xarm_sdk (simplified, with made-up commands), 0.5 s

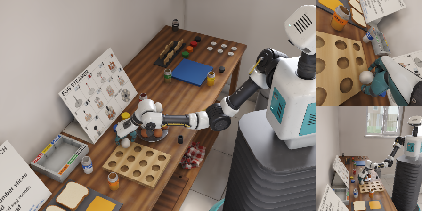R 611 -303 45, 3 -21 -98, 99 11 0, 33, tips 15 14 124, 15 80 125, 7 43 74, -10 40 66, -21 39 60. Base. Camera 684 818 1268, -15 -73 -67, -98 21 -1
arm.set_servo_cartesian([611.1, -303.3, 45.5, 179.8, 12.0, 96.1])
arm.set_gripper_position(291)
arm.move_thumb(15.4, 13.7, 124.4)
arm.move_index(15.1, 79.9, 125.4)
arm.move_middle(6.5, 43.2, 73.9)
arm.move_ring(-9.8, 40.3, 66.3)
arm.move_little(-21.1, 38.8, 59.9)
base.move(0.0, 0.0, 0.0)

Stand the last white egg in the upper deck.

arm.set_servo_cartesian([611.1, -303.0, 42.8, 179.7, 12.0, 96.1])
arm.set_gripper_position(226)
arm.move_thumb(15.4, 18.7, 124.4)
arm.move_index(15.1, 74.9, 125.4)
arm.move_middle(6.5, 43.4, 73.3)
arm.move_ring(-9.8, 40.3, 65.7)
arm.move_little(-20.9, 38.7, 59.9)
base.move(-0.1, -0.1, 0.0)
